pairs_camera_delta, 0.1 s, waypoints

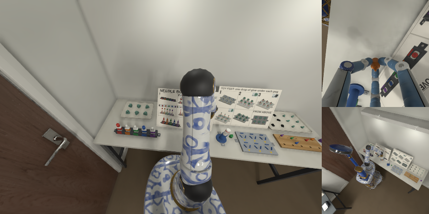R 265 179 767, 0 69 73, 20 -71 67, 17, tips 0 -16 146, 14 8 147, -15 8 146. Base. Camera 1507, 0 -69 -73

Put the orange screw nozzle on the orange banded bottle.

position x=-47 y=-14 z=-12 rotation rx=+0.0 ry=-15.1 rz=-16.0 grip=-15 thumb thumb_x=+0 thumb_y=+6 thumb_z=-3 index index_x=-8 index_y=-4 index_z=-4 middle middle_x=+8 middle_y=-4 middle_z=-4 | base forward=+0 left=+0 turn_left=+0.0
